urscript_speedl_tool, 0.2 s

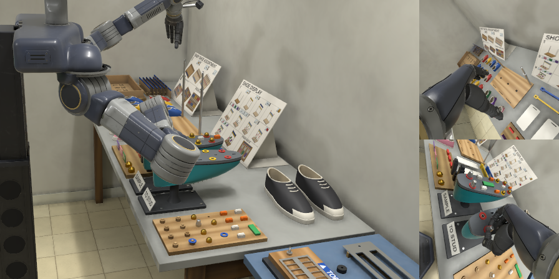R -99 600 1471, 2 100 4, 40 -5 91, 5, tips 18 32 106, 18 60 108, 6 44 63, -10 42 56, -22 41 51. L -116 324 2089, 0 100 0, -2 0 -100, 96, tips 15 12 123, 21 -106 124, 4 -106 125, -13 -107 122, -28 -104 102. Base. Camera 753, 2 33 94, 100 -6 0

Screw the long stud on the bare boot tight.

speedl(in_tool([-0.001, -0.001, -0.005, -0.05, -0.06, 1.35]), a=5) # right
rq_move(255) # right
set_thumb([0.000, 0.000, 0.000]) # right
set_index([0.000, 0.000, 0.000]) # right
set_middle([0.000, 0.000, 0.000]) # right
set_ring([0.000, 0.000, 0.000]) # right
set_little([0.000, 0.000, 0.000]) # right
speedl(in_tool([-0.002, -0.002, 0.001, 0.00, 0.00, 0.00]), a=5) # left
rq_move(0) # left
set_thumb([0.000, 0.000, 0.000]) # left
set_index([0.000, 0.000, 0.000]) # left
set_middle([0.000, 0.000, 0.000]) # left
set_ring([0.000, 0.000, 0.000]) # left
set_little([0.000, 0.000, 0.000]) # left
set_base([0.000, 0.000, 0.00])
